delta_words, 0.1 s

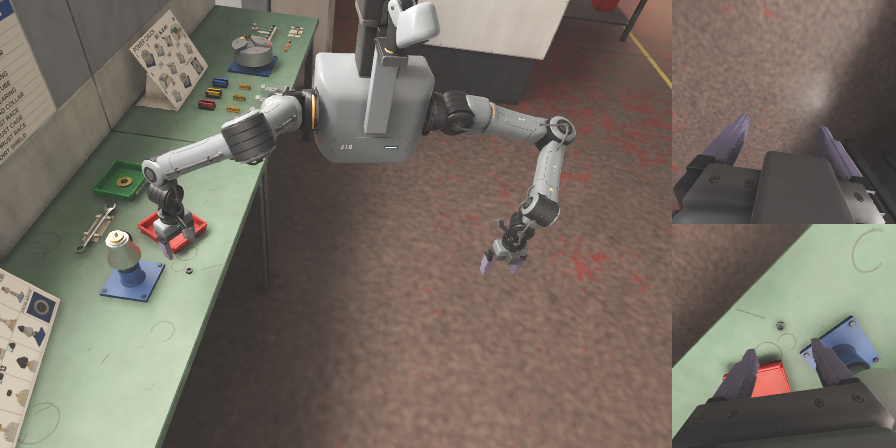R -377 1019 849, 0 100 0, -60 0 -80, 73. L 625 1126 909, 0 100 0, -100 0 -9, 94. Base. Camera 2043, 6 72 69, 100 -8 0

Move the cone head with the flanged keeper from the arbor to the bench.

R left 10 up 54 near 3 cw 16 open 6 L right 0 B500500500
